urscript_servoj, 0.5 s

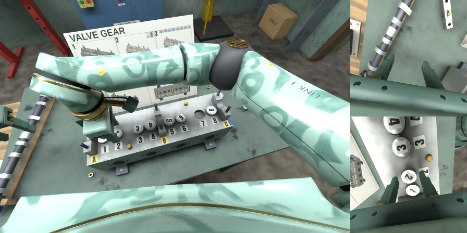R joints 87 -17 -88 87 -140 117 142, 320 163 138, 0 0 -100, -98 -21 0, 46. L joints 81 101 -82 130 107 -89 -104, 332 447 137, 13 4 -99, 31 -95 0, 62. Torso joints 302. Base. Head -3 61. Camera 146 -3 520, 49 -3 -87, -6 -100 0
servoj([1.5268, -0.2953, -1.5275, 1.5219, -2.4444, 2.0434, 2.4764]) # right
rq_move(149) # right
servoj([1.4085, 1.7658, -1.4376, 2.2740, 1.8610, -1.5610, -1.8214]) # left
rq_move(112) # left
set_torso([0.302])
set_base([0.000, 0.000, 0.0000])
set_head([-0.0602, 1.0629])

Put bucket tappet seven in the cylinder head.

servoj([1.6546, -0.0290, -1.4172, 1.7276, -2.3604, 2.1586, 2.3548]) # right
servoj([1.4813, 1.8673, -1.6474, 2.0848, 1.8013, -1.3102, -2.4949]) # left
set_base([0.000, 0.000, -0.0003])
